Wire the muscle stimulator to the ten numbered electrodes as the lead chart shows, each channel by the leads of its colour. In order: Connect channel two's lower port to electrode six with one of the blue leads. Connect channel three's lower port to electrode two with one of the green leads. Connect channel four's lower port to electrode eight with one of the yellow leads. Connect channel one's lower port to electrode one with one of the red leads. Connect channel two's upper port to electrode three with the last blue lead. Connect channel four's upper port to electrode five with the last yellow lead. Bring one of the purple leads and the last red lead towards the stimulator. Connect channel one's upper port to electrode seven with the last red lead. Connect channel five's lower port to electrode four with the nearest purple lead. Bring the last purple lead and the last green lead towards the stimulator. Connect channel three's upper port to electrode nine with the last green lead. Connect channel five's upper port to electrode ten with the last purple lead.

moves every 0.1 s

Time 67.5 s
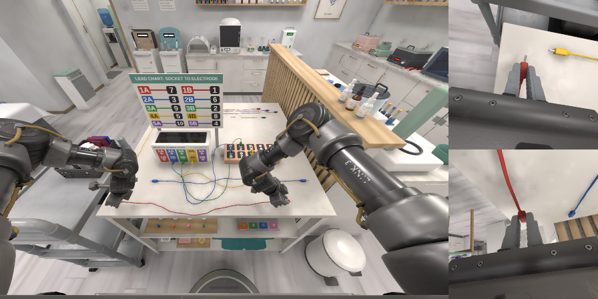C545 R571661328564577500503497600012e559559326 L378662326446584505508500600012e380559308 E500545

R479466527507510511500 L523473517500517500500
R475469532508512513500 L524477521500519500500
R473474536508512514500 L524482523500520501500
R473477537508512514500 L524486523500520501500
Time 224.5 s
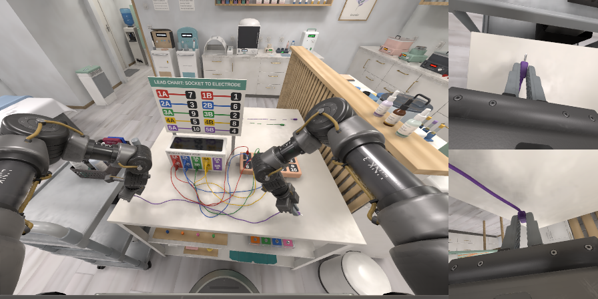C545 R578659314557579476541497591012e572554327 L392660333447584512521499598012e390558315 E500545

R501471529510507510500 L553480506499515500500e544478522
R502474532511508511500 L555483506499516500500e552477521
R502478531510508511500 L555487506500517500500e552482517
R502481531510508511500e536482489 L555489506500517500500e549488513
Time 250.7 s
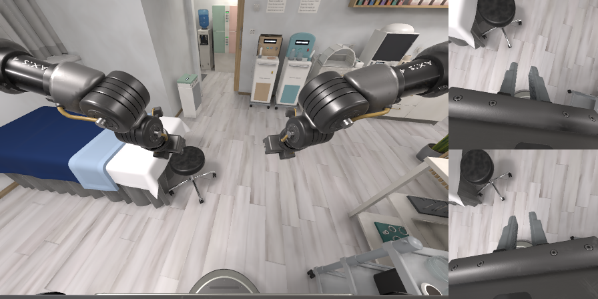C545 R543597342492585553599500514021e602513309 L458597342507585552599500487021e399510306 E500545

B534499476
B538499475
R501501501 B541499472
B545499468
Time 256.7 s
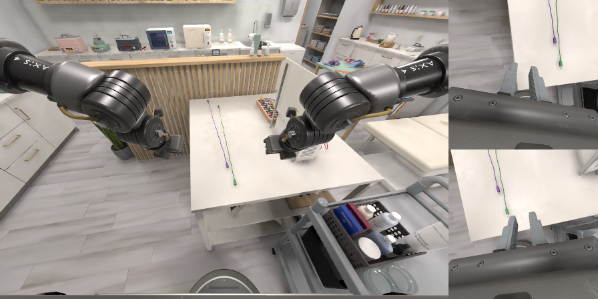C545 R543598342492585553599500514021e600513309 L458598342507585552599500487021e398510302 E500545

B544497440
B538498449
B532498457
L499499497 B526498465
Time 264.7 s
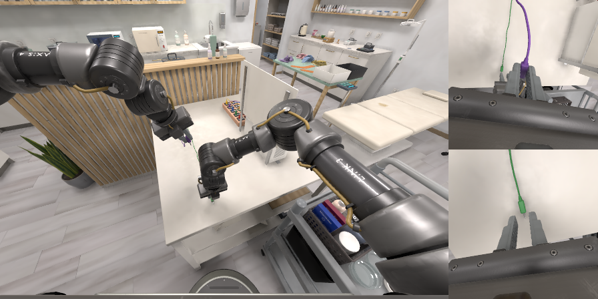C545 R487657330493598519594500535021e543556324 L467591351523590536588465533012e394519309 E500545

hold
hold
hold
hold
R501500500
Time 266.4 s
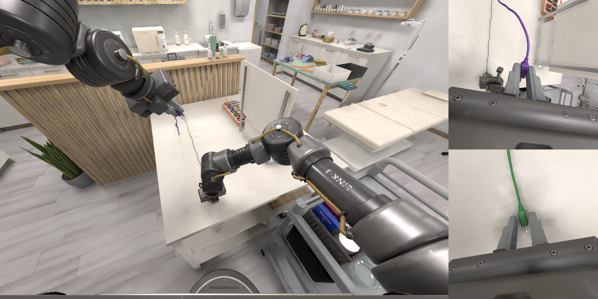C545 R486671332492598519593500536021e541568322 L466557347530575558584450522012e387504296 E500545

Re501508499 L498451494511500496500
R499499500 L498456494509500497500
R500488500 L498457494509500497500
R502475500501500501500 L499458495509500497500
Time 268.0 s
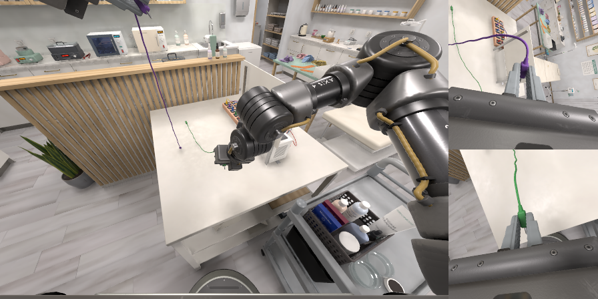C545 R501601334471585544595523520012e574524322 L464500340537541583575434499012e381488273 E500545

R518446502506506508500e529461481 L500479498503500499500
R518446502507506508500 L500481498503500499500
R517447502506505508500 L500483498503500499500
R517446502506505508500 L500485498503500499500
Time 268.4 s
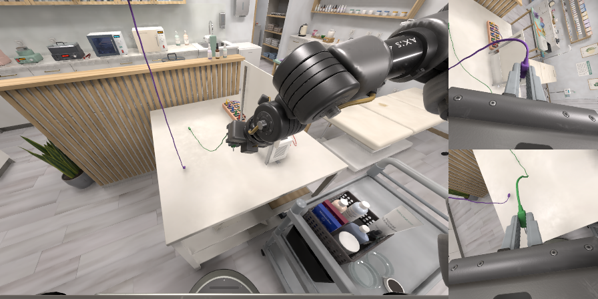C545 R508578335465576554593532514012e586509313 L464493339538537585574433496012e381486271 E500545

R518447502506506508500 L500486499502500499500
R518448502507506508500 L500488499502500499500
R518447502507506508500e530478471 L500489499
R518449502506505508500e529479469 L499491499502500500500
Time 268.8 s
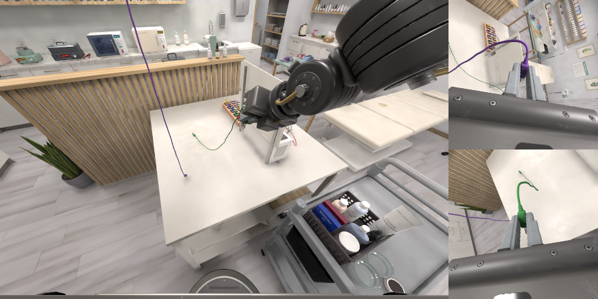C545 R516556336462566564590542510012e599499302 L464487339538535585574432495012e382485270 E500545

R516452501505505507500e526478467 L500492499
R515457502505504506500e522480468 L500493499
R514459502505504506500 L500494499
R514459502505504507500 L499493500
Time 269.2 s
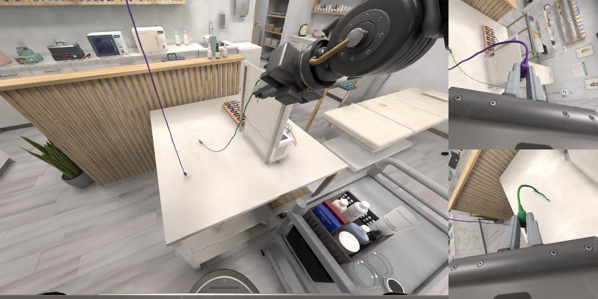C545 R522538336460558571586550508012e609491290 L463485339538534586574433494012e382485270 E500545

R513460501505504506500 L500484500
R513462502505504505500 L500475499e508490491
R511466501504504505500 L500473498
R510468500504503505500 L500477498
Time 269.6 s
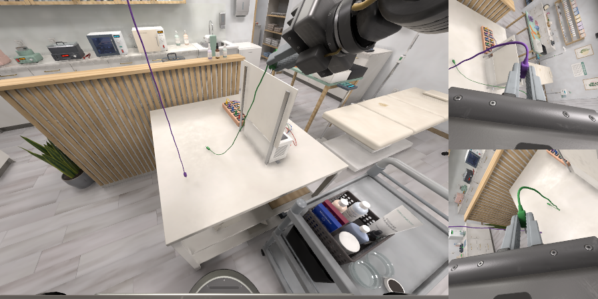C545 R527523337460550577582556507012e615489282 L463475338538535586574433494012e385481267 E500545

R509471500503503504500 L500486499
R509472502503503504500e507495486
R508472502503503504500
R507472501503502504500
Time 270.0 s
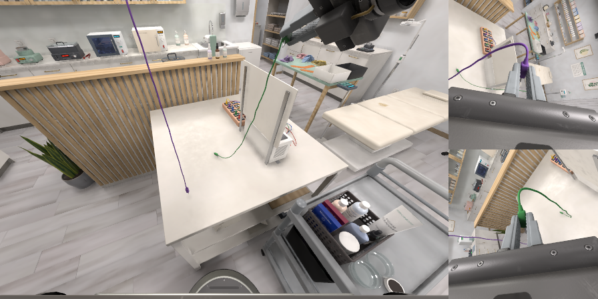C545 R531511337460545580579561506012e618488276 L463473338538534586574433494012e386480266 E500545

R507473500503502503500
R508475501503502503500
R507476501503502503500
R506477501503502503500
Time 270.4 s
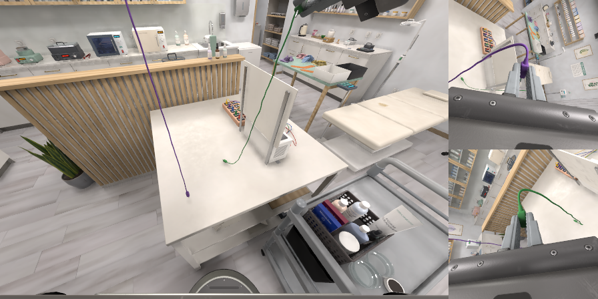C545 R534500338460540583577564506012e619487274 L463473338538534586574433494012e386480266 E500545

R505479500502502503500
R504482500502502502500
R504483500502502502500
R504484500
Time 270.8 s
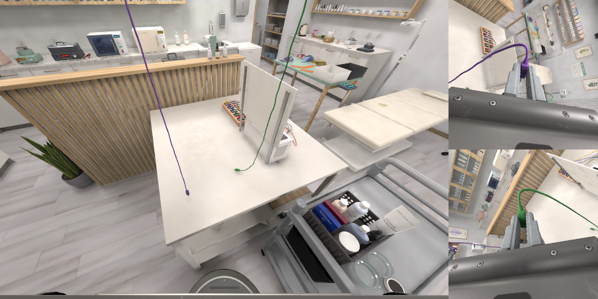C545 R536493338461536585575566506012e620486271 L463473338538534586574433494012e386480266 E500545

R503486500501501501500
R503488501501501501500
R502489501501501502500e500497494
R502490500
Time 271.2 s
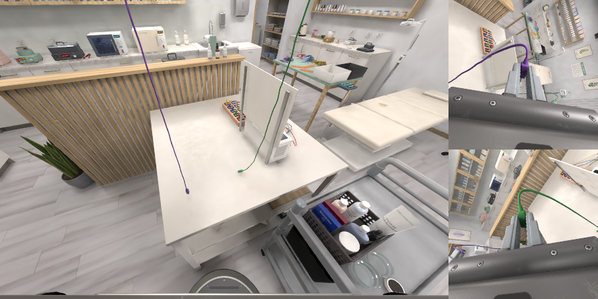C545 R537488338462535586574568506012e619484269 L463473338538534586574433494012e386480266 E500545

R502492499
R501493499
R501494500
R501493500
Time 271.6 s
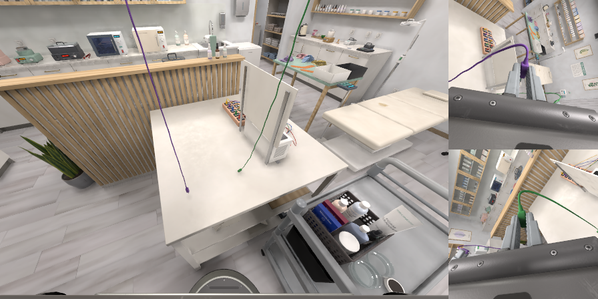C545 R537485338462534586573568506012e619484268 L463473338538534586574433494012e386480266 E500545

R502484501
R503475500
R503473499
R501477499
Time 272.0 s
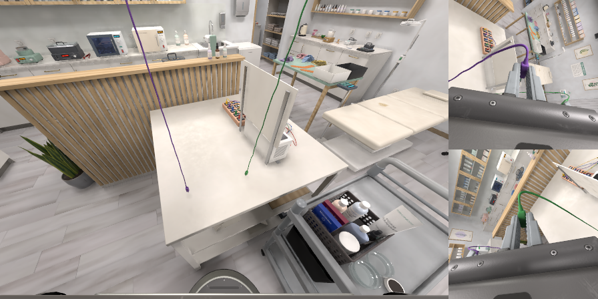C545 R538476338461535586573568506012e617481267 L463473338538534586574433494012e386480266 E500545

R500486500
hold
hold
hold
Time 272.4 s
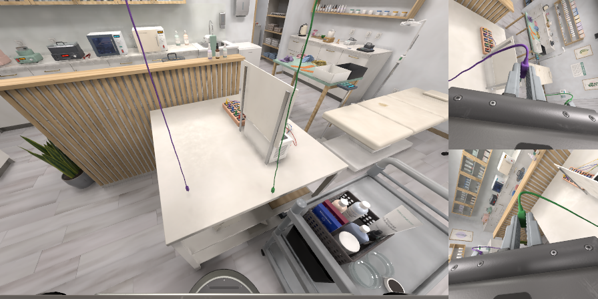C545 R538473338462534586573568506012e616480266 L463473338538534586574433494012e386480266 E500545

hold
B499500501
B496500506
B492500515
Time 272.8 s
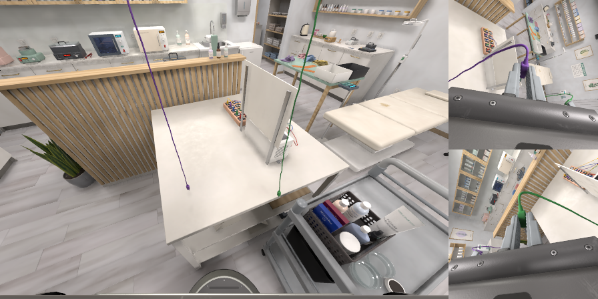C545 R538474338462535586573568506012e616480265 L463473338538535586574433494012e387480267 E500545

B486500525
L498499496 B481499533
B476499541
R498498496 B472499548
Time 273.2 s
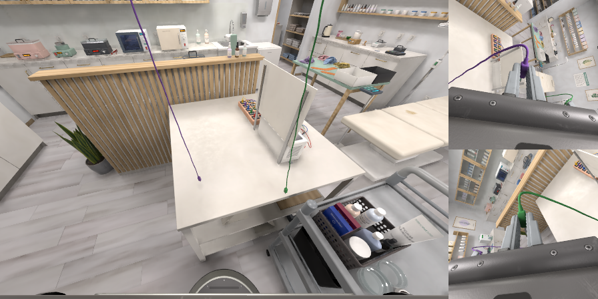C545 R538473338462535586573568506012e617480266 L463473338538534586574433494012e387480269 E500545

L499499497 B468498555
R500500499 B464498563
L499499498 B461498566
L499499498500499500500 B459497571
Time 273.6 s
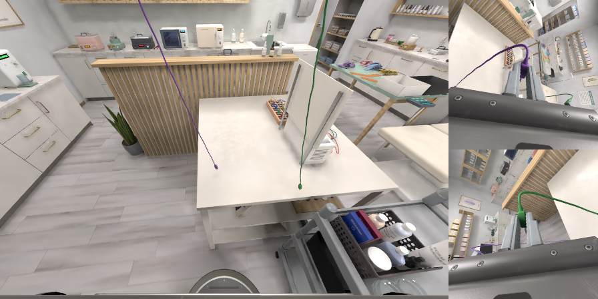C545 R538474338462535586573568506012e617480265 L463473338538535586574433494012e388480271 E500545

B457497576
B455497577
R501499499 B453496579
B453496582
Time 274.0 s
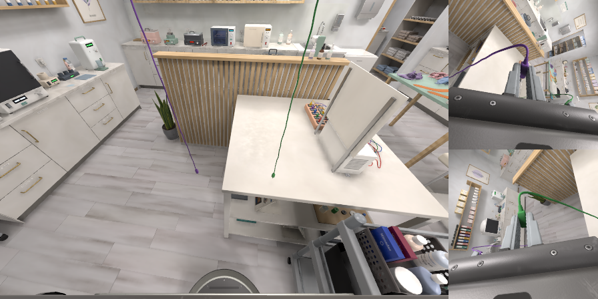C545 R538473338462535586573568506012e617480265 L463473338538535586574433495012e388480272 E500545

B454496579
B454496578
B455497576
B457497572
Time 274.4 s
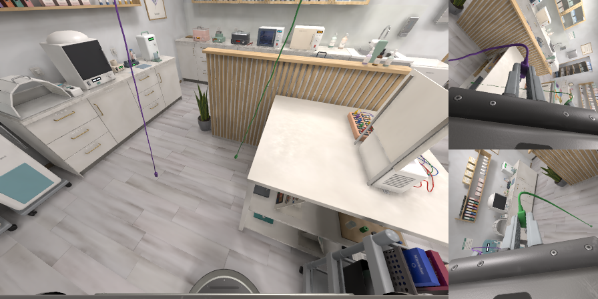C545 R538473338462534586574568506012e617480266 L463473338538534586574432495012e388480272 E500545

L503500500500500500500 B459497571
B462497566
B466497558
B470498551
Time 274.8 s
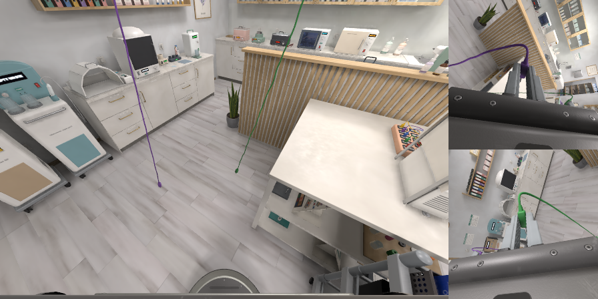C545 R538473338462534586574568506012e617480266 L463473338538534586573432495012e388480271 E500545

B474498544
R503501502 L503501503 B478498537
L503500502 B483499529
B488499520
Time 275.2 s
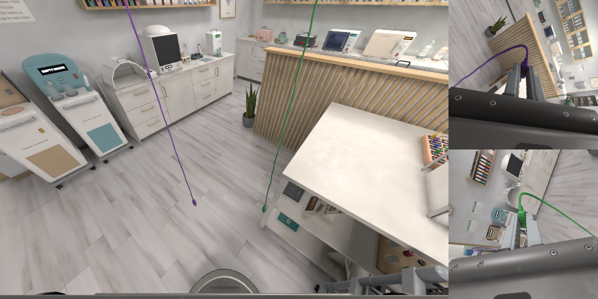C545 R538473338462534586573568506012e616480267 L463473338538534586574432495012e387480268 E500545

R502500501 L502500502 B493499512
B497499507
B497499505
B493499506
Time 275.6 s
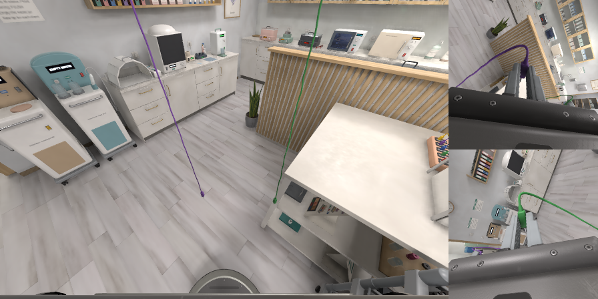C545 R538473338462535586573568506012e616480266 L463473338538535586574433495012e387480266 E500545

B488499508
B484499508
B479499509
B475499510
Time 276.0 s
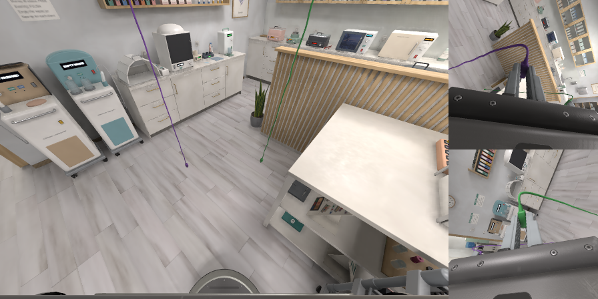C545 R538473338462534586573568506012e616480267 L463473338538534586574432495012e387480268 E500545

B471499511
L501500500 B466499512
B462499514
B459499517
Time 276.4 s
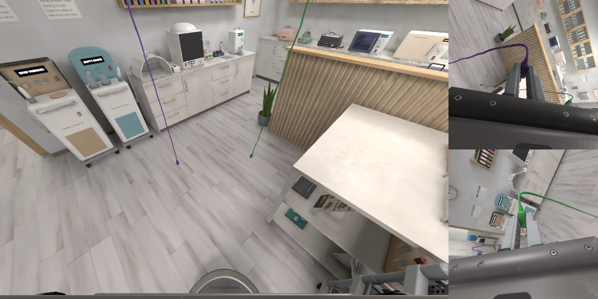C545 R538473338462535586573568506012e616480267 L463473338538535586574432495012e387480269 E500545

B455499519
B451499521
B448499523
B445499526
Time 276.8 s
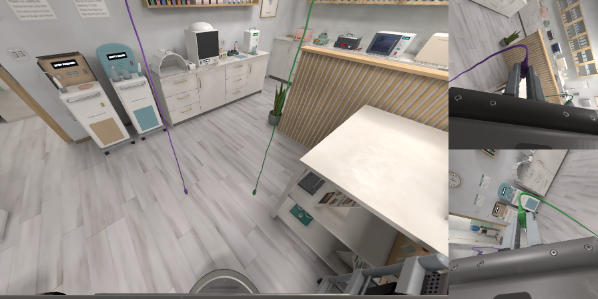C545 R538473338462534586573568506012e616480268 L463473338538534586574432495012e387480270 E500545

B441499528
B439499530
B436499532
B434499534
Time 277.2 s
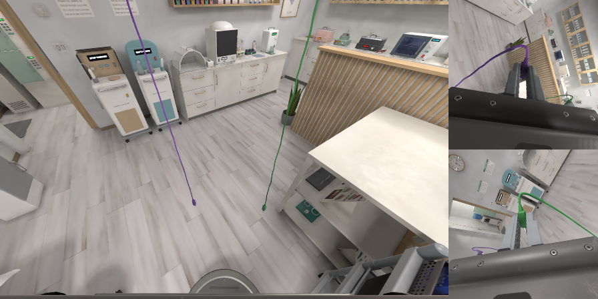C545 R538473338462534586573568506012e616480268 L463473338538534586574432495012e388480271 E500545

R500500499 L500499498 B431499537
B430498539
L500499498 B429498540
B428498540
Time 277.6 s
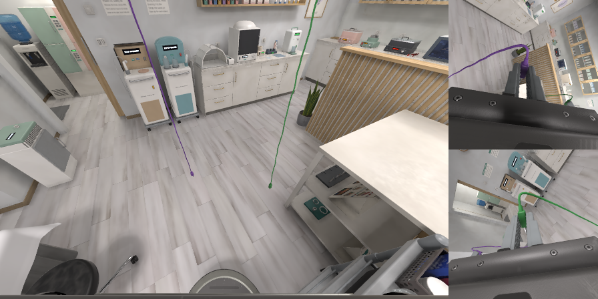C545 R538473338462535586573568506012e617480269 L463473338538534586573432495012e388480272 E500545

B427498541
B426498542
B425498542
B425497543
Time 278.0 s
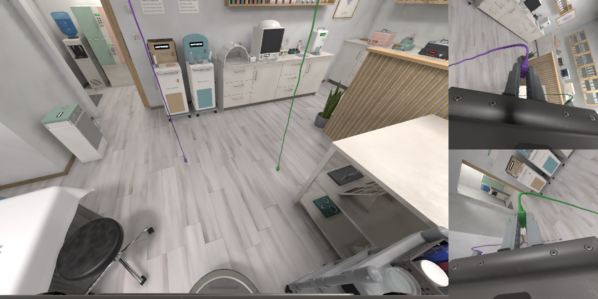C545 R538473338462534586573568506012e617480268 L463473338538534586574432495012e387480272 E500545

B426497543
B426497541
B426497540
B427497540
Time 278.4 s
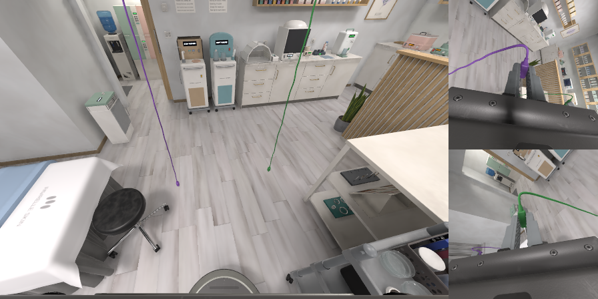C545 R538473338462535586573568506012e617480269 L463473338538534586573432495012e388480272 E500545

B429498539
B430498538
B431497539
B434497538
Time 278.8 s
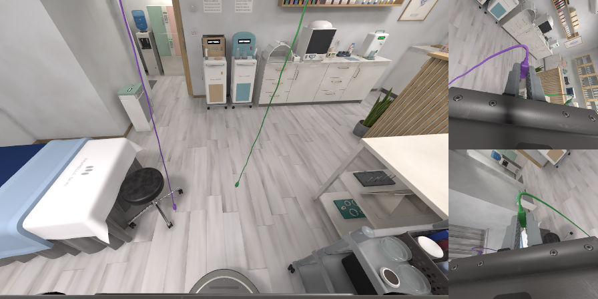C545 R538473338462534586573568506012e616480268 L463473338538534586574432495012e387480272 E500545

R500500501 B436498534
B439498532
B443498532
B445498530
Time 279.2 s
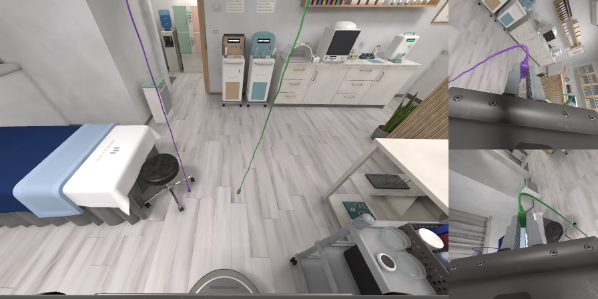C545 R538473338462534586573568506012e616480269 L463473338538534586574432495012e387480271 E500545

B448498528
R501500501 B451499527
B455499523
L501500501 B459499522
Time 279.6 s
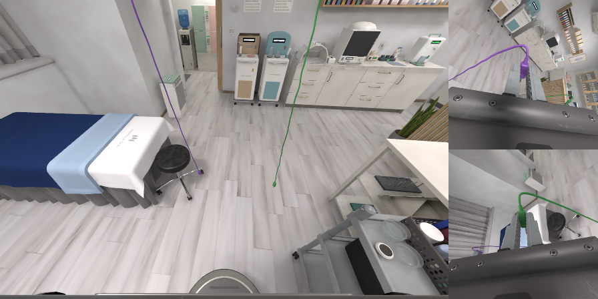C545 R538473338462534586573568506012e616480268 L463473338538534586574432495012e387480270 E500545

B463499521
B467499519
R501501502 L501501502 B472499516
L501501502 B476499513
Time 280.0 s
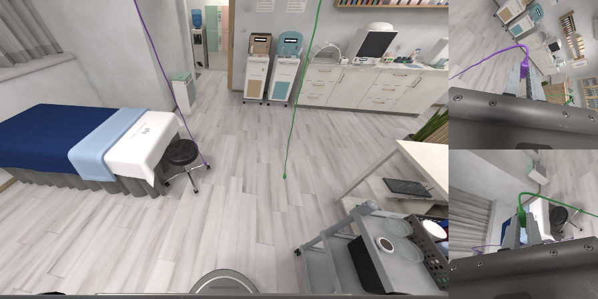C545 R538473338462534586573568506012e616480268 L463473338538534586574432495012e387480268 E500545

B479499510
L501500502500501500500 B484499508
B489500505
B493500504
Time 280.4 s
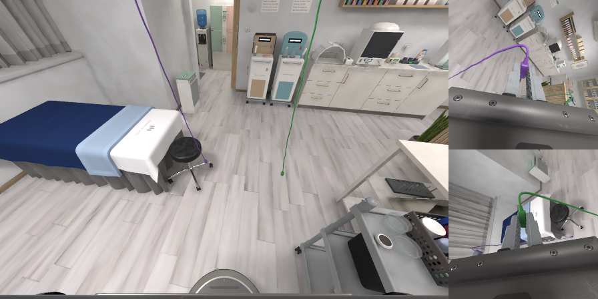C545 R539473338462534586573568506012e616480267 L463473338538534586573432494012e386480267 E500545

B496500504
B494500507
B486499514
B475499522
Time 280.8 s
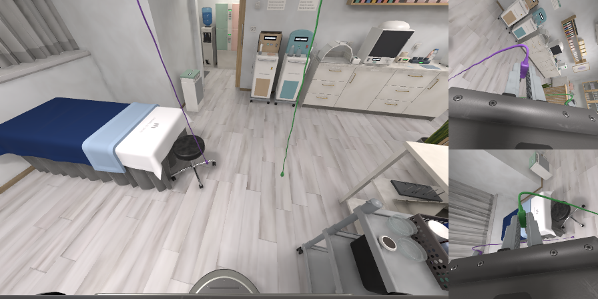C546 R539474338461535585573568505012e616480264 L463474339538535586574433495012e386480267 E500545

R497497492 B465499527
B457499532
L499497491 B449498540
B443498546
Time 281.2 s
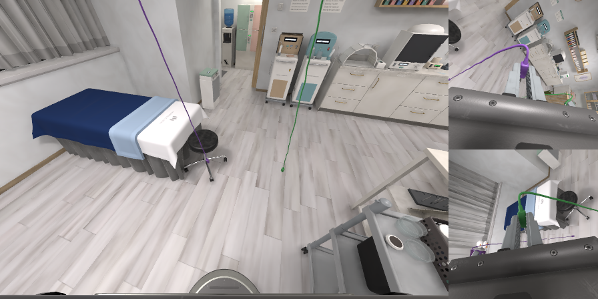C545 R538473338462534586573568506012e617480267 L463473338538534586573432494012e387480272 E500545

L501500499500499500500 B438497550
L501500500 B435497554
R500499498 L500499498 B433496556
B433496555
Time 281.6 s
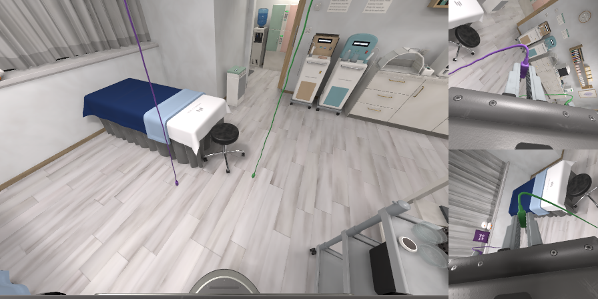C545 R538473338462535586573568506012e617480267 L463473338538534586573432495012e388480272 E500545

B433496554
B437497551
B442497548
B448498543
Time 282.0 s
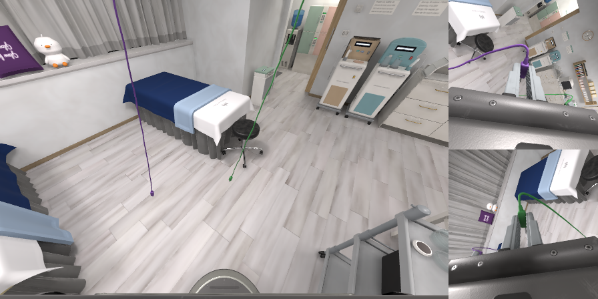C545 R538473338462534586573568506012e617480268 L463473338538534586573432495012e388480272 E500545

B454498536
B462499530
B471499523
L502501503 B481499514
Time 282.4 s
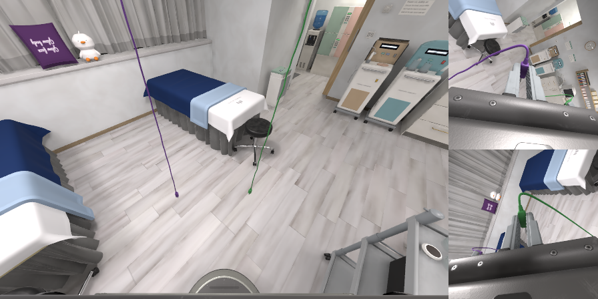C545 R538473338462534586573568506012e616480268 L463473338538534586573432495012e387480269 E500545

R502502504 B490500506
R503502505
hold
hold
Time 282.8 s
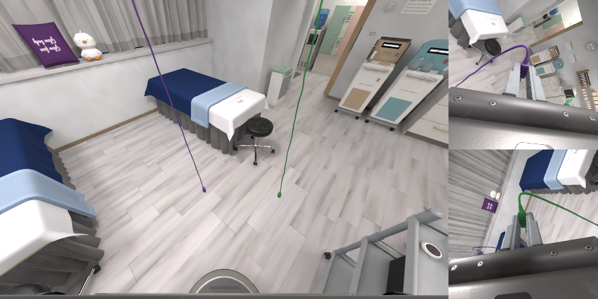C545 R539473338462534586573568506012e615480266 L463473338538534586574432495012e386480266 E500545

L499499500
hold
hold
hold
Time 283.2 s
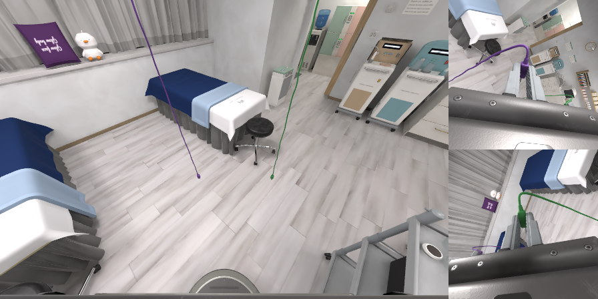C545 R538473338462534586573568506012e616480267 L463473338538534586573432495012e387480267 E500545

hold
hold
hold
hold
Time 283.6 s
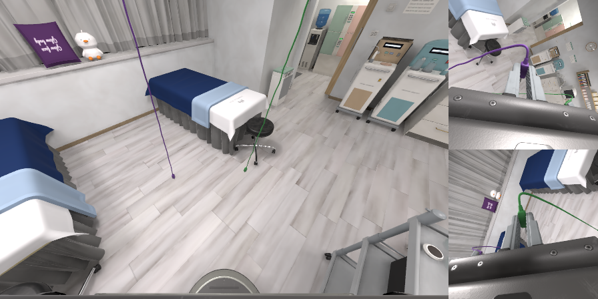C545 R539473338462534586573568506012e615480266 L463473338538534586573432495012e387480266 E500545

B497500502
B493500506
B488500509
B483500512
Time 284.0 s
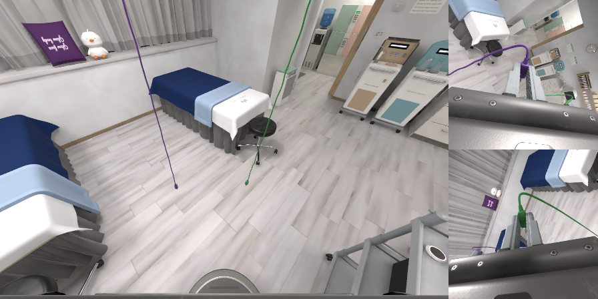C545 R539474338462535586573568506012e616480266 L463473338538535586573432495012e387480267 E500545

B478500516
B474500520
R499499497 B470499524
B464499528
